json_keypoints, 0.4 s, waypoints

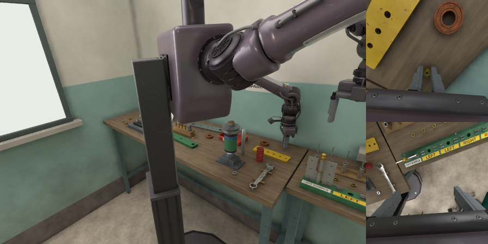R 436 -275 318, 0 0 -100, 26 -97 0, 110. L 590 108 18, 0 0 -100, 51 86 0, 15. Base. Camera -158 -618 561, 23 90 -37, 96 -27 -8
{"right": {"points": [436.8, -274.8, 437.9, 419.7, -211.8, 318.0, 453.0, -337.5, 317.7]}, "left": {"points": [589.9, 108.2, 138.3, 598.5, 122.8, 18.2, 580.9, 92.9, 18.3]}, "base": [0.0, 0.0, 0.000]}

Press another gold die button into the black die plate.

{"right": {"points": [436.8, -274.7, 437.8, 419.8, -211.8, 317.9, 453.1, -337.5, 317.7]}, "left": {"points": [580.4, 116.8, 169.7, 585.3, 125.2, 49.7, 574.9, 108.0, 49.7]}, "base": [-0.1, -0.1, 0.000]}
